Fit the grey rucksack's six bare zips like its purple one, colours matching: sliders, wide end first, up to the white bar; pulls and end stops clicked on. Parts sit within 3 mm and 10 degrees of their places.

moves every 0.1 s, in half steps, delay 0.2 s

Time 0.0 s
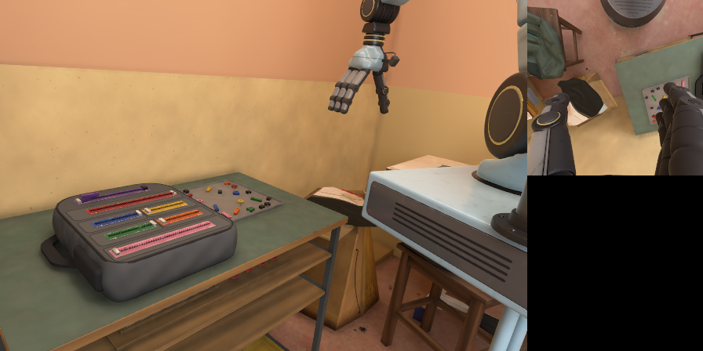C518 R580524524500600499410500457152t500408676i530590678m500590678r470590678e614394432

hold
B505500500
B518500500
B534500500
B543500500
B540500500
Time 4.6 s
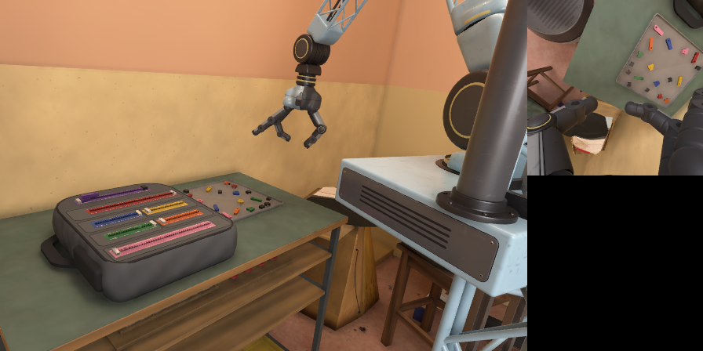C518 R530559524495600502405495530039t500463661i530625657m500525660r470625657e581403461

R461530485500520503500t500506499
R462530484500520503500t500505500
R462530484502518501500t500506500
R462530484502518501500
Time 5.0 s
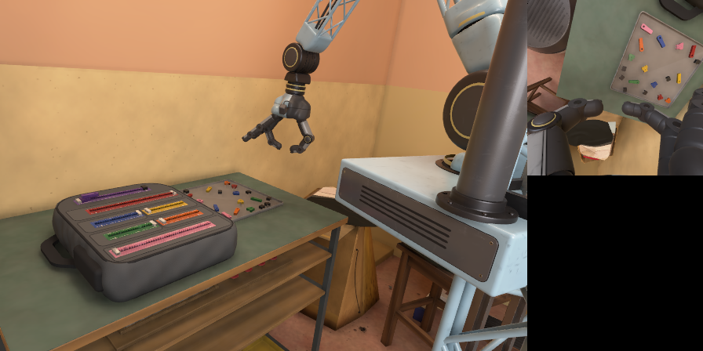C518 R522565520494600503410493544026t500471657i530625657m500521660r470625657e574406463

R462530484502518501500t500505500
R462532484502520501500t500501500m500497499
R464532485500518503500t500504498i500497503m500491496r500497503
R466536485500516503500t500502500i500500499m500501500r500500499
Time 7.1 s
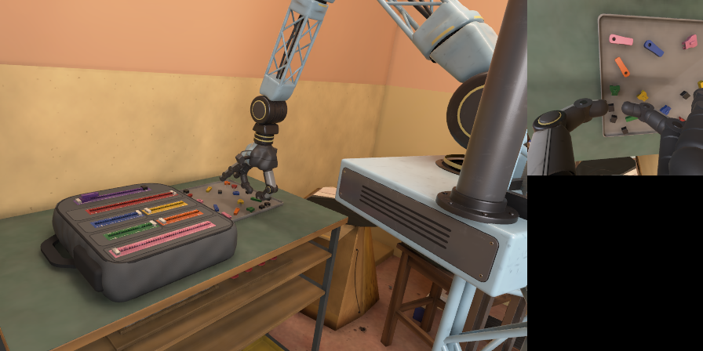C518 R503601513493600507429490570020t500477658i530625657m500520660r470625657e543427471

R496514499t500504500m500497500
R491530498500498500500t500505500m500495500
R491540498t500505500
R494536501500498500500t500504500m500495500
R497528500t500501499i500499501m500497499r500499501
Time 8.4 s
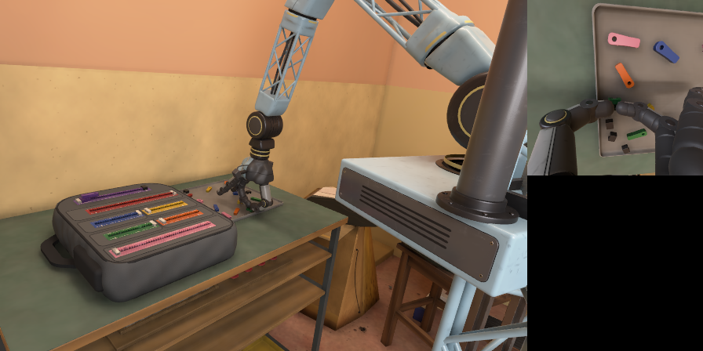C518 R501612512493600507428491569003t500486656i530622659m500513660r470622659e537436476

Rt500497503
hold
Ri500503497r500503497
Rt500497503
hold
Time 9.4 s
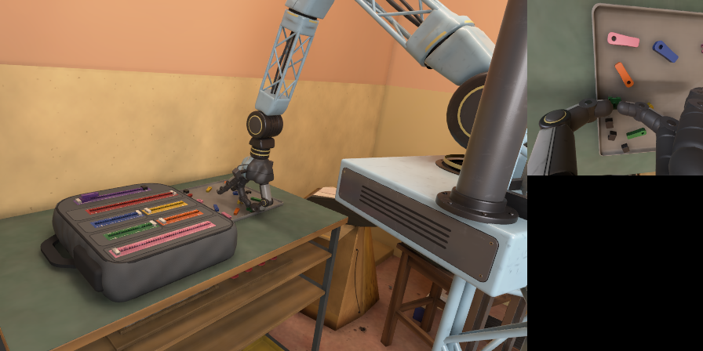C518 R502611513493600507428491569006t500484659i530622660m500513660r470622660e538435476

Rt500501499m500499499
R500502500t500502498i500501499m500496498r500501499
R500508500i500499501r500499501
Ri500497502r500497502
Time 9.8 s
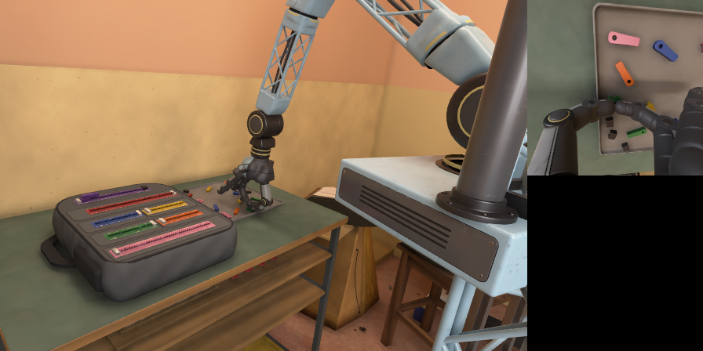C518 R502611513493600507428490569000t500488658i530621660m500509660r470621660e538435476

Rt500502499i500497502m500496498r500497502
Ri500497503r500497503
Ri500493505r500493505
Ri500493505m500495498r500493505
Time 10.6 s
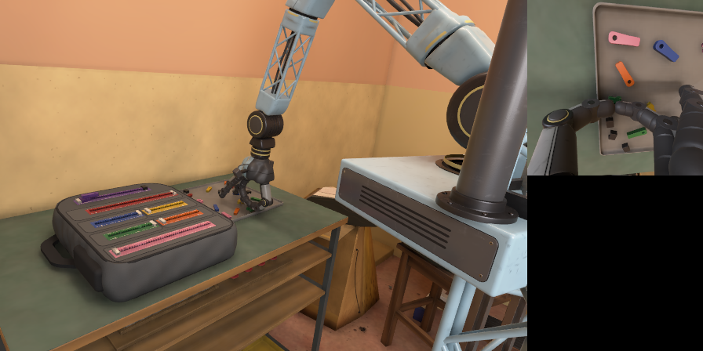C518 R502610513493600507428490569000t500488658i530608669m500508660r470608669e538434475

R489410484500486500500i500492505m500490494r500492505
R477396470500474500500
R461404448498454499500r500497501
R445426426498434499500i500499500
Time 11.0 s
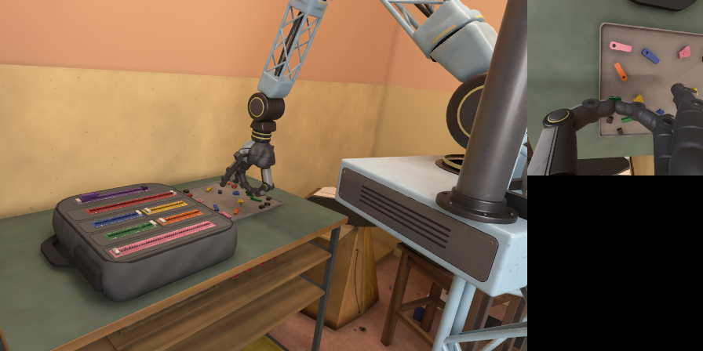C518 R500593510492599506422490562000t500488658i530599675m500508660r470599675e546422468

R432458411498420499500r500499500
R425480403500414500500r500497501
R425496401498410499500i500498501
R423502399498410499500i500497501
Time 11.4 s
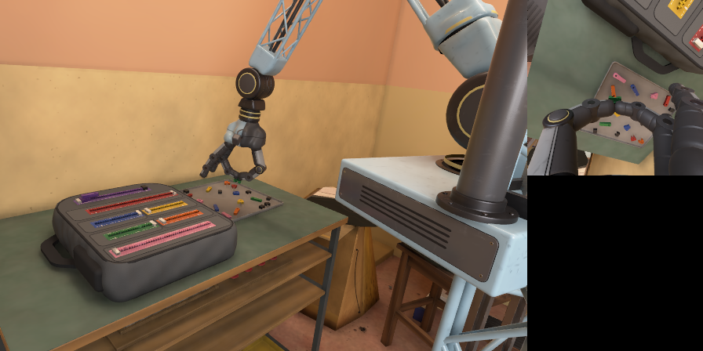C518 R488582495491600502403490521000t500488658i530598675m500508660r470597675e550416463

R423502399498410499500
R422500398499410502500
R422500398499410502500
R423500399499410502500
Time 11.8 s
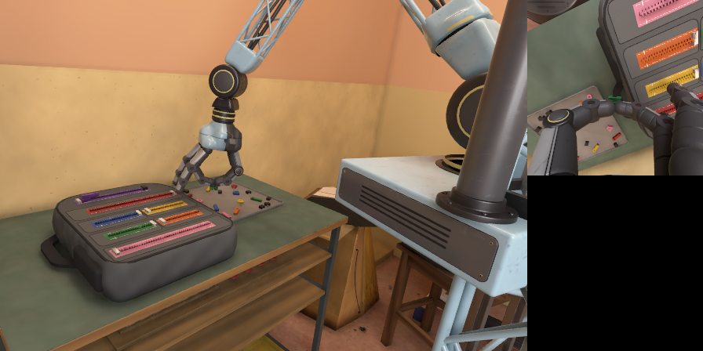C518 R470582472492600496414491450000t500488658i530595676m500508660r470595676e544420464

R423502399500410500500
R423500399500412500500
R422500398500412500500
R422500398499412502500
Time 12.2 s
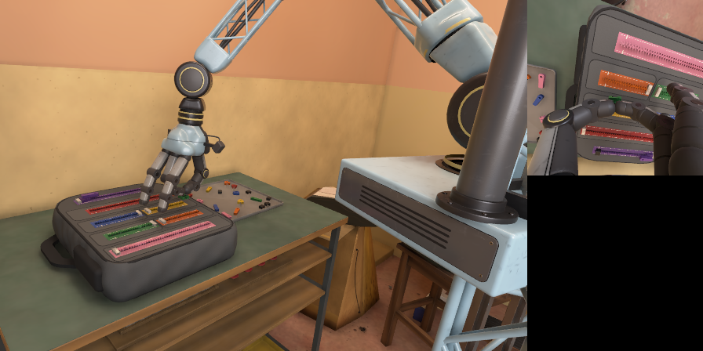C518 R454582451497600492461491408000t500488658i530595676m500508660r470595676e535428465

R422500398499410502500
R423500399500410500500
R423500399500412500500
R428502403500416500500
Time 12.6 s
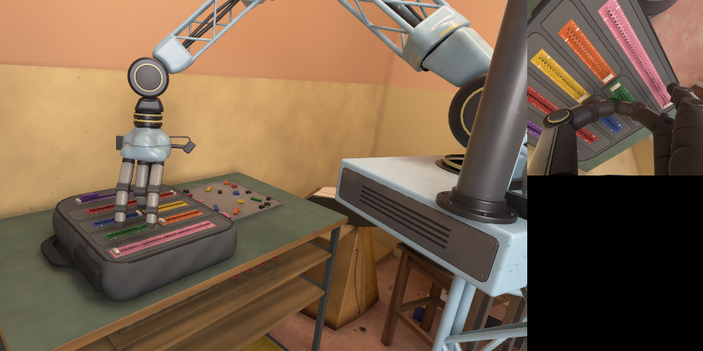C518 R438582430503600491525491404000t500488658i530595676m500508660r470595676e522440464

R442504424499432502500
R461508445499452502500
R479506472499476502500
hold
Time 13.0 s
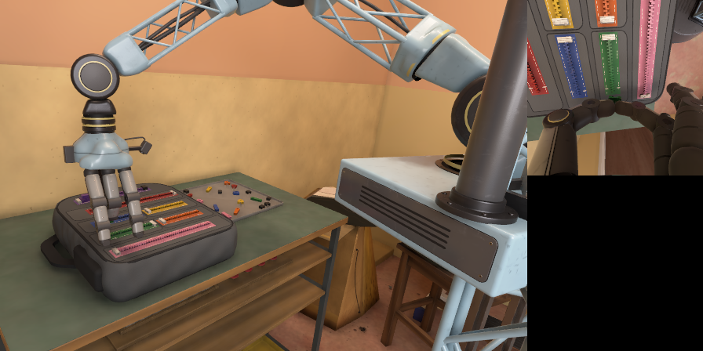C518 R426583414507599493568490427000t500488658i530595676m500508660r470595676e510452460

R500498500500500503500
R502498501
hold
R500500500500500500500
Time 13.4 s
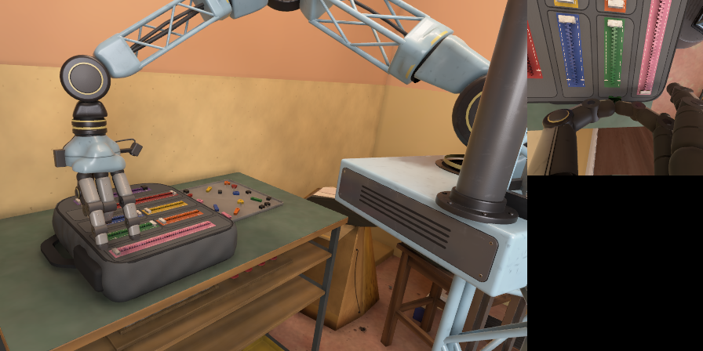C518 R425583412506600493571491430000t500488658i530595676m500508660r470595676e509453459

hold
hold
R500520503500496500500
R499540504501494498500
R499546504
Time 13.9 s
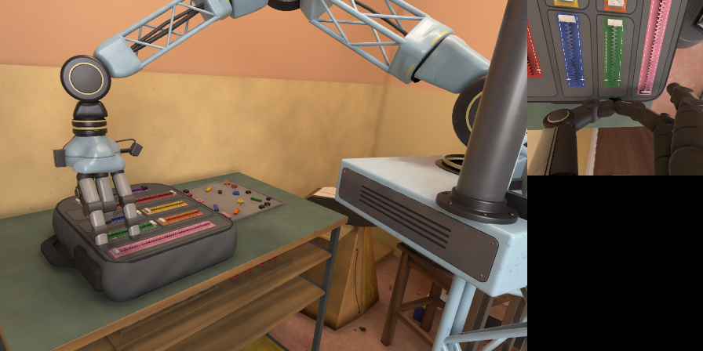C518 R425584412506600493571491431000t500488658i530595676m500508660r470595676e509453459

R500534503500498500500
R508516506
R513506512
R516504515
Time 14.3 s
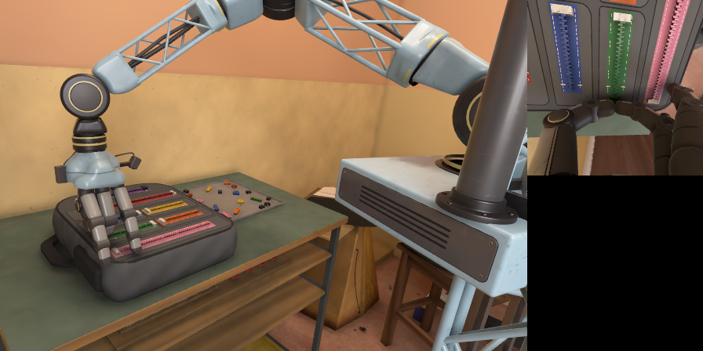C518 R425591413507600494573490432000t500489658i530595676m500509660r470595676e506457459

R518504519
R523502522
R530502530
R540502543
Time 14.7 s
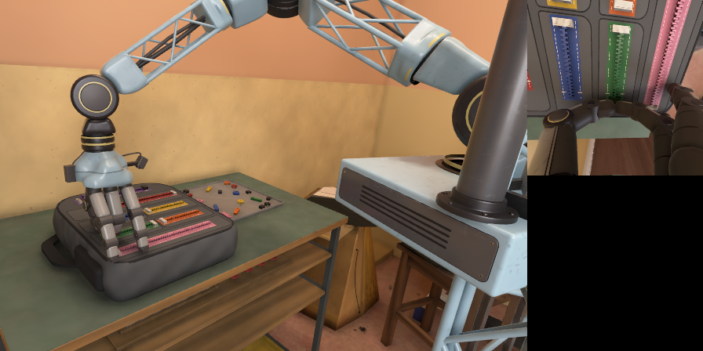C518 R428591416507600494573491432000t500489657i530595676m500509660r470595676e508456461

R552502554
R557502558
R553502553e541486539
R538502539
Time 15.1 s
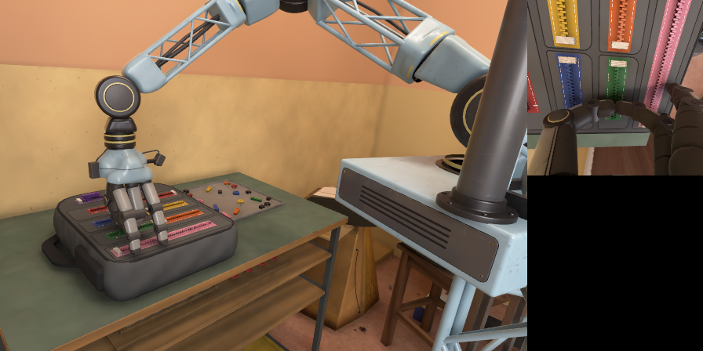C518 R438591426506600494573491432000t500489658i530595676m500509660r470595676e516451468

R525500526
R513500512
hold
hold
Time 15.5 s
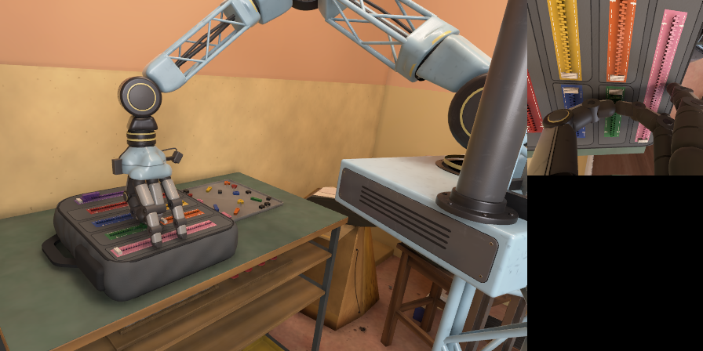C518 R443591432507600493573491432000t500489658i530595676m500509660r470595676e521449472

hold
hold
R503500502
R505500504
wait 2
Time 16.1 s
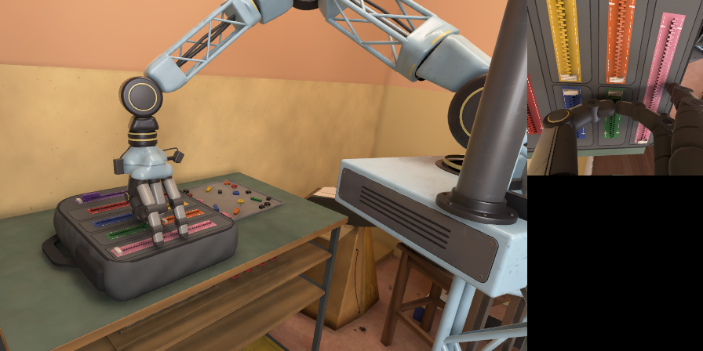C518 R444591432507600493573490432000t500489658i530595676m500509660r470595676e522449472

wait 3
Rt500503499m500494497
Rt500500499m500499500
Rt500499500m500501500
Rt500497500i500512494m500504500r500512494
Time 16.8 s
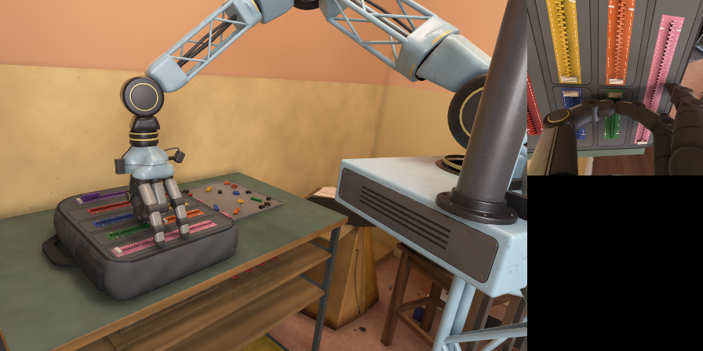C518 R444591432507600493573490432000t500488658i530595676m500509660r470595676e522449472

Rt500496500i500517491m500505500r500520489
Rt500496500i500517490r500518489
Ri500511493r500511493
Rt500499500i500509494r500507495
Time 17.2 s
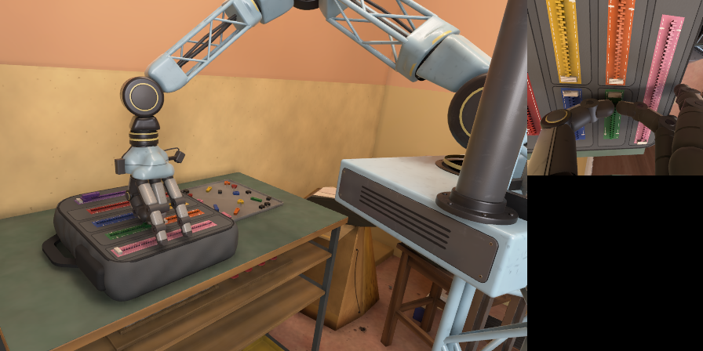C518 R444591432507600493573490432003t500486658i530607670m500512660r470609669e522449472

hold
Ri500505496r500504497
Ri500504496r500505496
Ri500505496r500505496
Ri500504496r500504496
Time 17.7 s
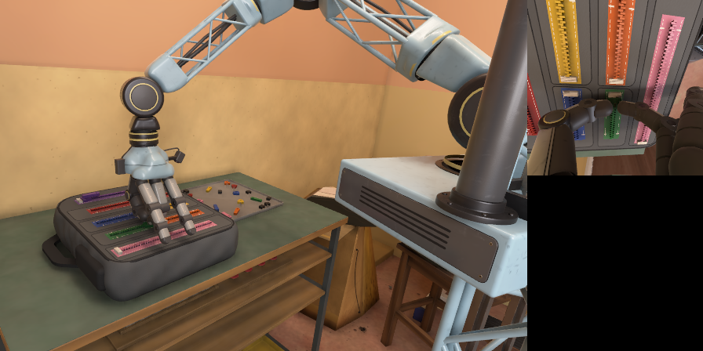C518 R444591432507600493573490432006t500484658i530619662m500514661r470618662e522449472

R500488503t500497500i500503497m500503499
R502468507500502500500r500502498
R507454530500514500500r500503497
R515454566500528500500m500501500r500503497
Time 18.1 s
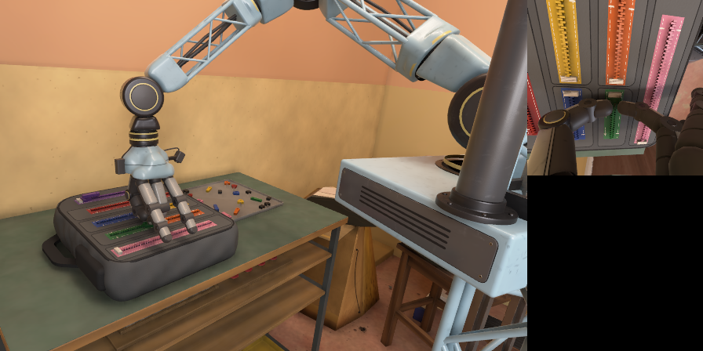C518 R444590433507600493573490432009t500483658i530623658m500515660r470620661e523447472

R522468600500540500500r500505496
R528484616498548499500r500503497
R528496622500550500500
R527500623500550500500r500505496
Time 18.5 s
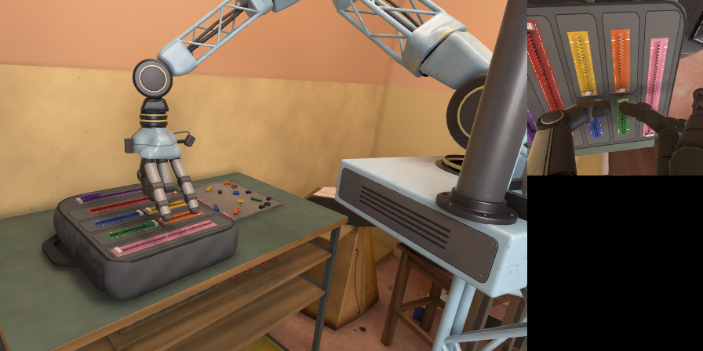C518 R448582448505600492556491418012t500481657i530624657m500516660r470621661e533441477

R528500622500550500500r500503497
R530500623500552500500
R530500623500552500500r500505496
R528498622500550500500r500503497
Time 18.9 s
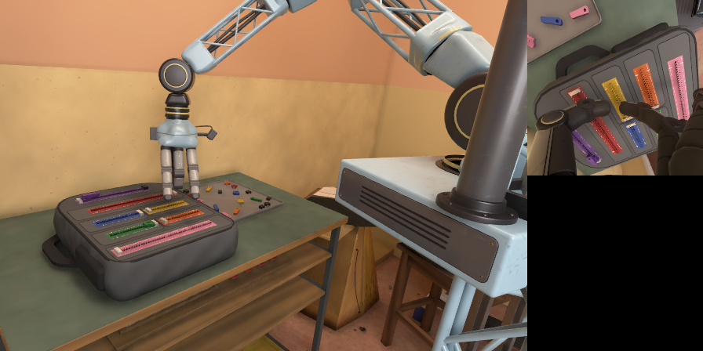C518 R453582473502599490523490403012t500481657i530624657m500516660r470620661e543440484

R527498620501550498500
R528500622503550500500r500505496e532508527
R528500622502550501500r500505496
R530500623502550501500
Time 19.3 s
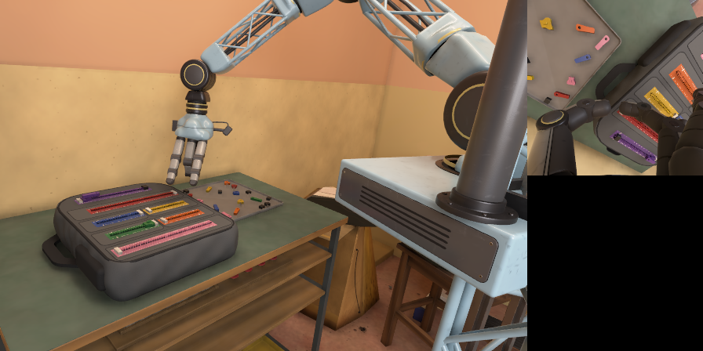C518 R459581498499599490486490401012t500481657i530624657m500516660r470619662e550441490

R528500622500550500500r500503497
R527500620500550500500
R528500622502550501500
R530500620503552500500
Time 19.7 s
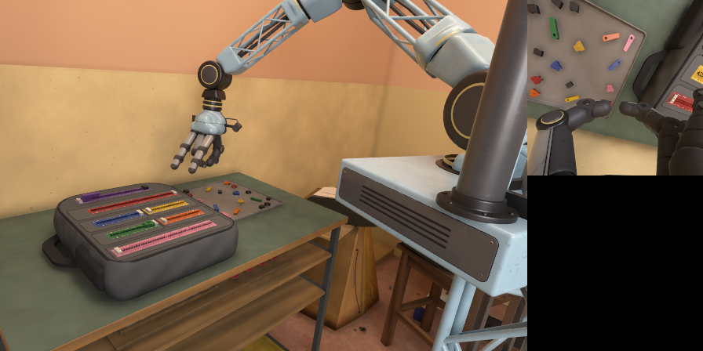C518 R465581523496599491452490413012t500481657i530624657m500516660r470624658e556445496

R528502619503550500500
R526508618502548501500
R526526612502546501500
R523544602502542501500
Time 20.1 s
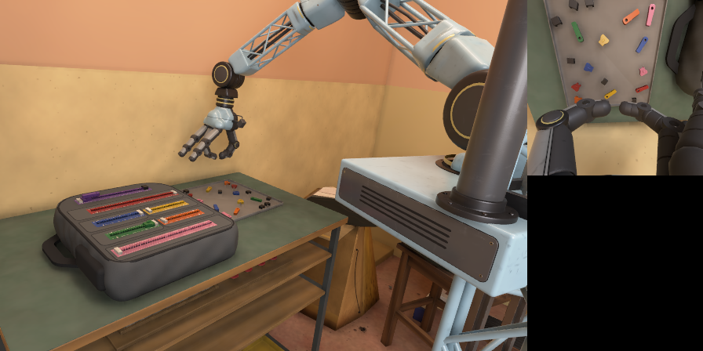C518 R471582549493600493424490436012t500481657i530624657m500516660r470625657e558451500

R517566580501534498500
R514586558503524500500
R506586532502514501500
R502572514502506501500
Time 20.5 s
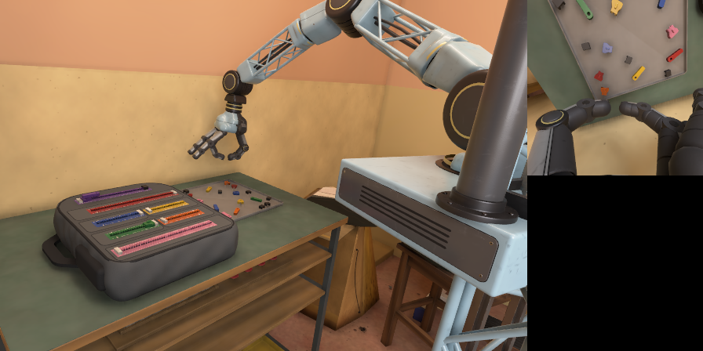C518 R476592568492600495409491460012t500481657i530624657m500516660r470625657e555465506

R500544503
R500520497
R501504498
hold
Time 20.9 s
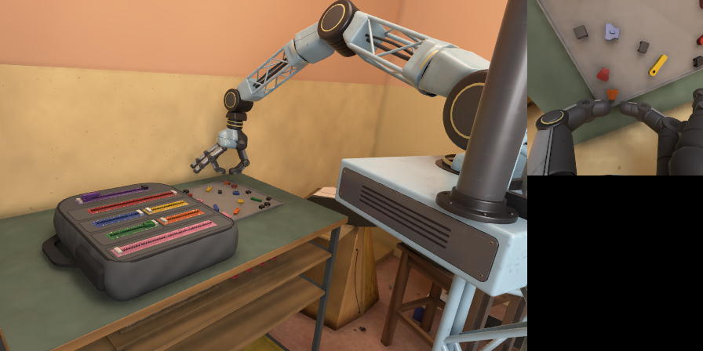C518 R476605571491600496407490464012t500481657i530624657m500516660r470625657e554473508

hold
hold
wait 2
R502512501t500503500m500497500
R502524501500502500500t500501499i500499501m500498499r500499501
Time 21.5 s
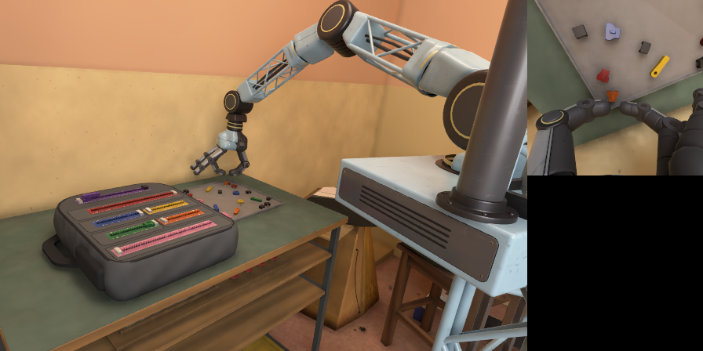C518 R476605571491600496407491464012t500481657i530624657m500516660r470625657e554472508

R502530501t500501500i500501500m500499500r500501500
R500526500
Rt500501500i500497503m500497499r500497503
R500506500t500500501i500499500m500499501r500499501
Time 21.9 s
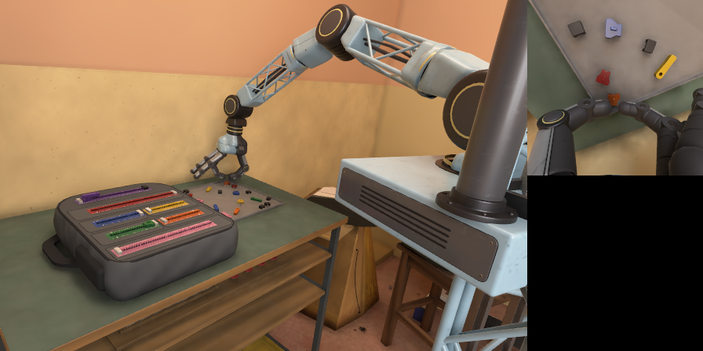C518 R477610571491600496407491465009t500482657i530625656m500515659r470626656e553476509

Ri500499500m500499500
Rt500502499i500497503m500498499r500499501
Rt500503500i500502499m500498500r500501499
Rt500505500m500496501
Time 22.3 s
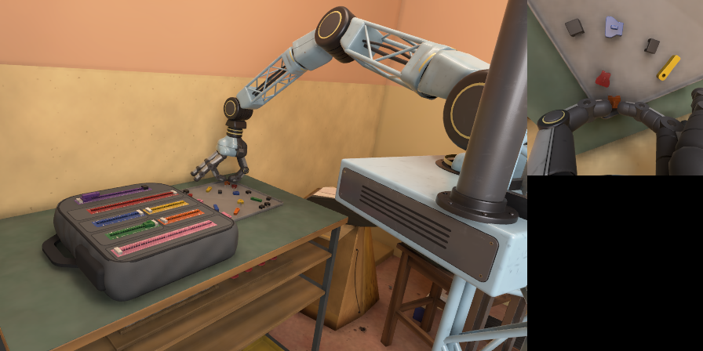C518 R477611571491600496407491465007t500483658i530623658m500513659r470624658e553476509

hold
Rt500504500m500496500
Rt500504500m500496500
Rt500499500m500499500
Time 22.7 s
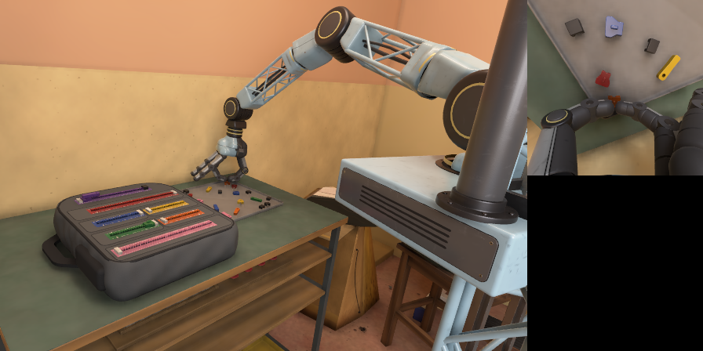C518 R477611571491600496407491465000t500488658i530625657m500509660r470623658e553476509

R500504500t500501499i500498502m500496498r500499500
R500508500t500502499i500496504r500497502
Ri500494505m500495498r500496503
Ri500494505r500498501
Ri500494504r500499500
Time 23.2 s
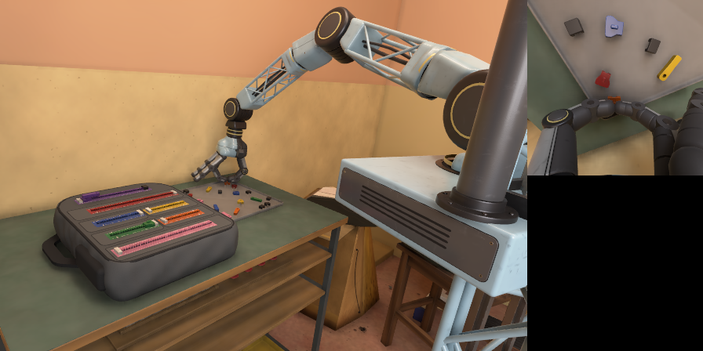C518 R477612571491600496407491465000t500488657i530622660m500508660r470617663e553477509

Rt500502499i500494505r500501499
R500502500t500503499i500494504m500494497
R500492500t500505498i500493505m500492495r500503498
R500476500t500506497m500490494r500501499
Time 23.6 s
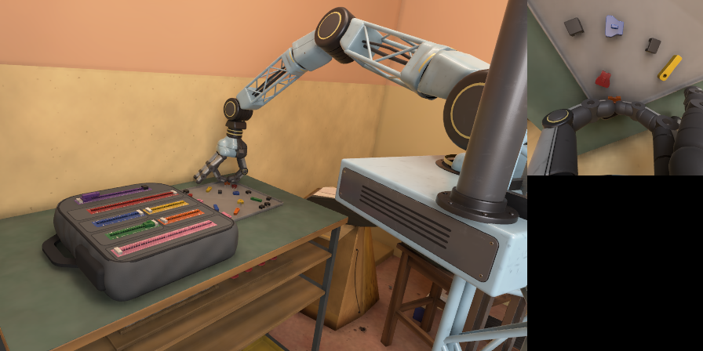C518 R477612571491600496407491465000t500488658i530615665m500508661r470610669e553477509

R500450497i500493505r500499500
R500430493500502500500i500493504r500498501
R501410476500506500500i500495503r500494504
R498398456500512500500r500492505
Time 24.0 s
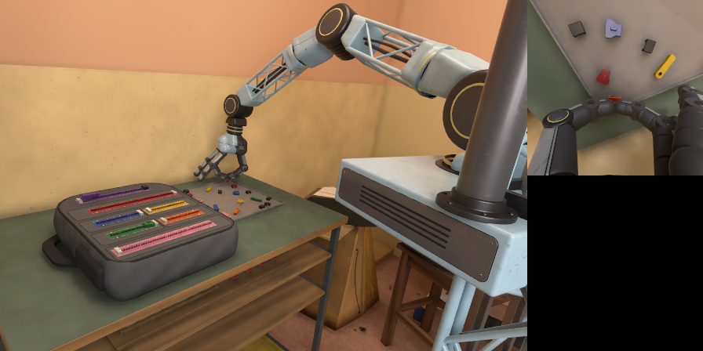C518 R477605571491600497407491465000t500488658i530607671m500508661r470610669e554470508

R497404428500522500500i500497501r500494504
R497426405500528500500
R496456386498534499500i500497501e497408440
R496476376498536499500i500496502e487420438
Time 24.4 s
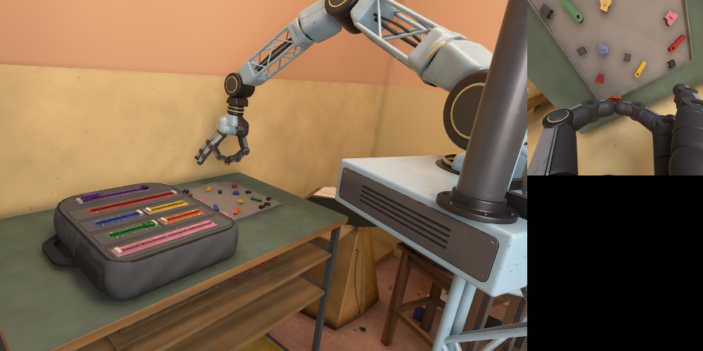C518 R476586560490600498403490476000t500488658i530601674m500508661r470603673e556449498

R497492375498536499500i500495502r500501499e478430433
R495496374497536500500e469436429
R495500374497536500500i500497501r500500499e465444426
R494500375498536499500r500498501e463448422
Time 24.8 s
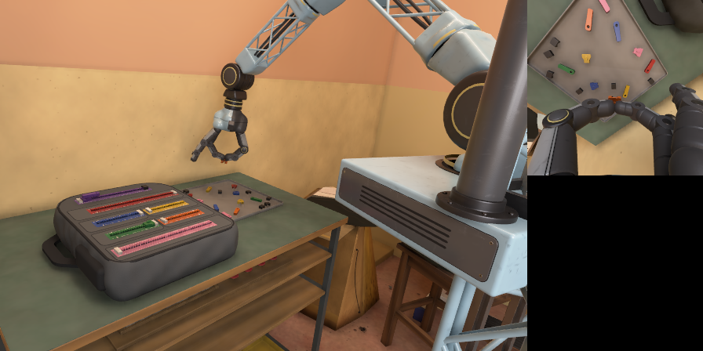C518 R475581535490600501400490501000t500488658i530596676m500508661r470603673e552433484

R494500375498536499500r500496502
R494498375500538500500r500495502
R495500374500538500500
R495500374498536499500r500497501
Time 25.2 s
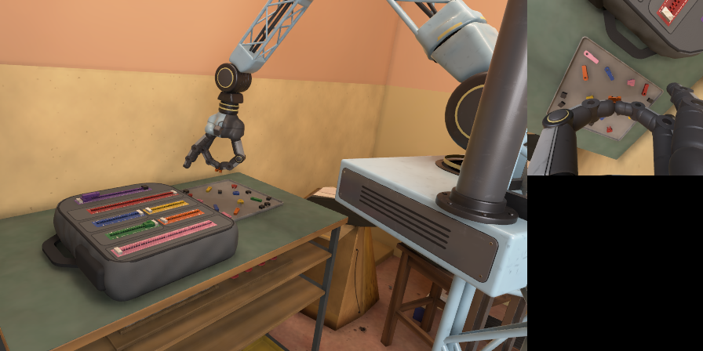C518 R474582512491600503403490524000t500488658i530595676m500508661r470601674e546425471

R494500378498534499500r500497501
R495500384498534499500
R494500385500534500500
R496502389498532499500e477482430
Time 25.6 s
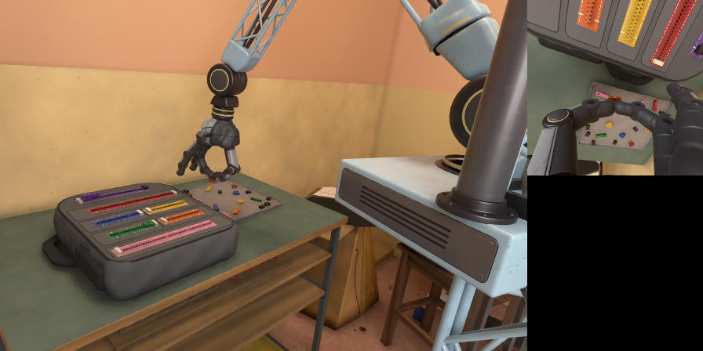C518 R473582484492600505415490552000t500488658i530595676m500508661r470596676e536416448

R496510412500524500500e483494457
R498526446500516500500e477508478
R499526474e478512489
R499514492e490508500
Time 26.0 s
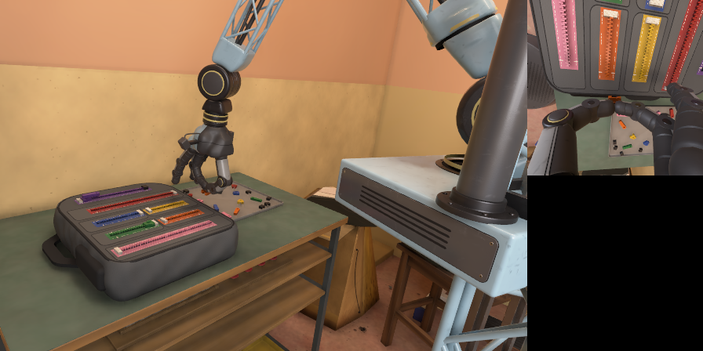C518 R472583463493599507427490568000t500488658i530595676m500508661r470595676e531414436

Re500502503
hold
hold
hold
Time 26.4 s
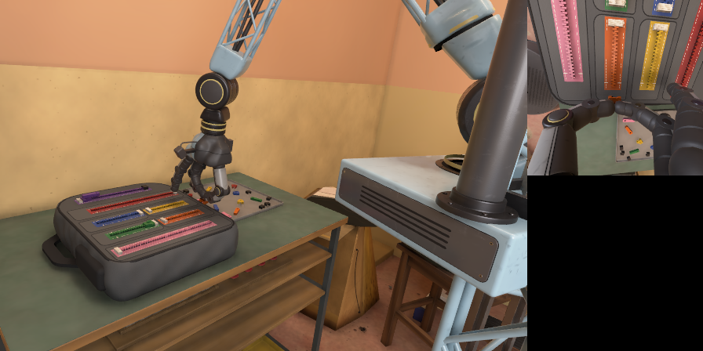C518 R472586461493600507429490569000t500488658i530595676m500508661r470595676e530415436

hold
R500514500
R503530500500498500500
R503534500
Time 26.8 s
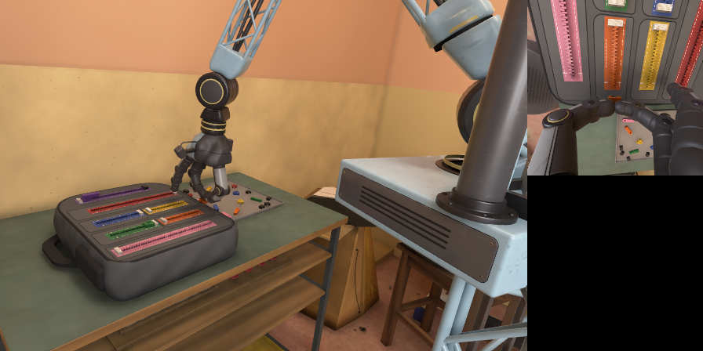C518 R472587461493600507428490569000t500488658i530595676m500508661r470595676e529416436

R501524498
R495510494
R488504489
R485504484
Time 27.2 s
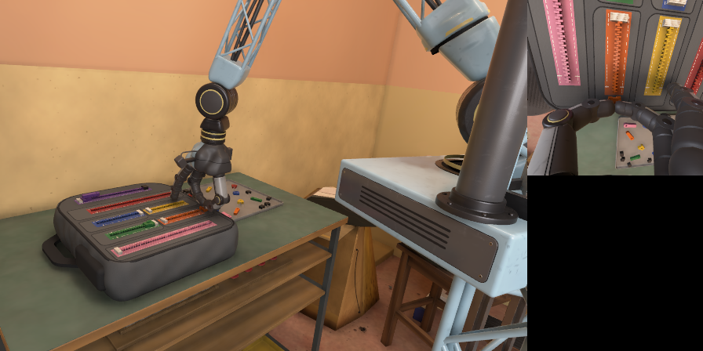C518 R472591461493600507428490568000t500488658i530595676m500508661r470595676e526419437

R483504482
R481504478
R473502472
R460502457
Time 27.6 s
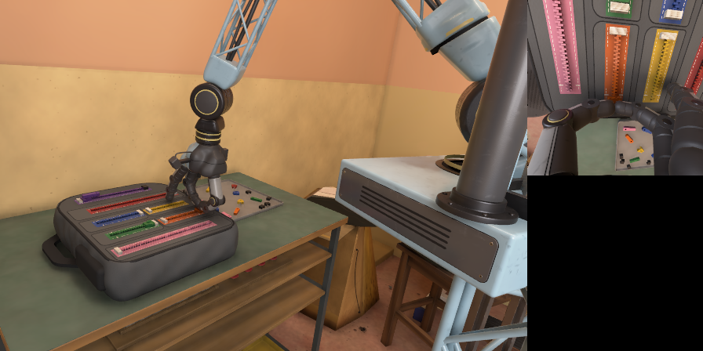C518 R468591457493600507428490568000t500488658i530595676m500508661r470595676e524420434

R448502446
R445502441499500502500
R448502446
R463500459
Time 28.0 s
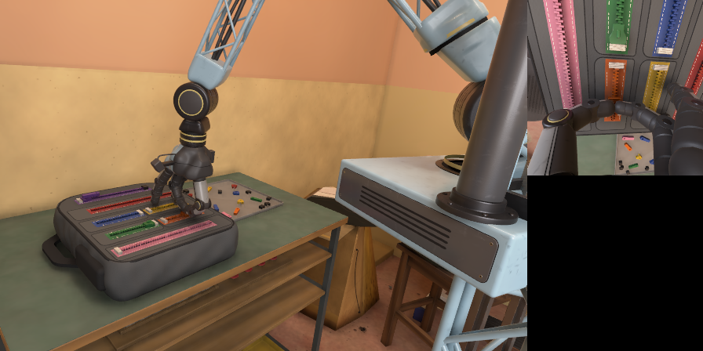C518 R459591448493600507428490568000t500488658i530595676m500508661r470595676e519421428

R476500475
R491500488
R498500496
hold
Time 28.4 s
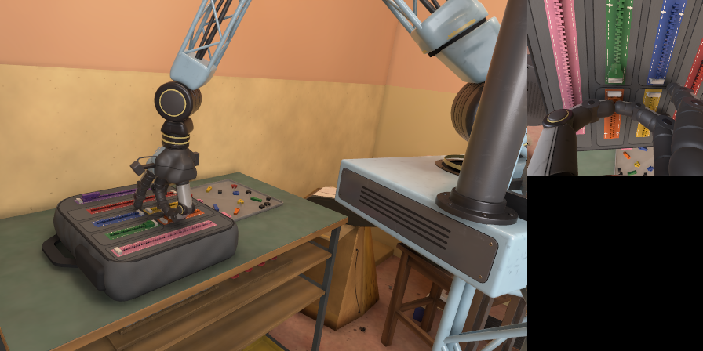C518 R454591442493600507428490569000t500488658i530595676m500508661r470595676e517423424

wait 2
Rt500503499m500494497
Rt500500499m500499500
Rt500499500m500501500
Rt500497500i500511494m500504500r500511494
Rt500495500i500517491m500506499r500520489
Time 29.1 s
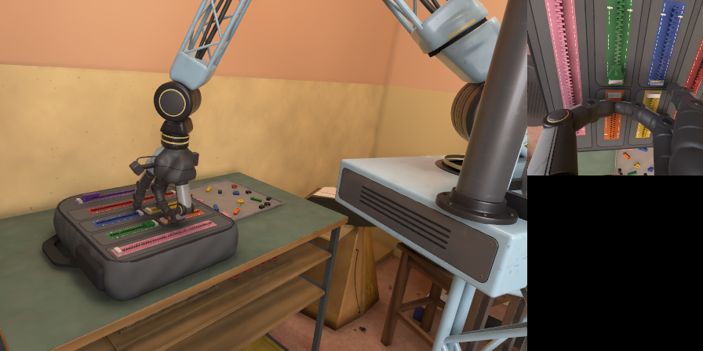C518 R453591442493600507428490569000t500488658i530595676m500508661r470595676e517423424

Ri500516491
Ri500512493m500503500r500511493
Rt500499500i500510493r500508494
hold
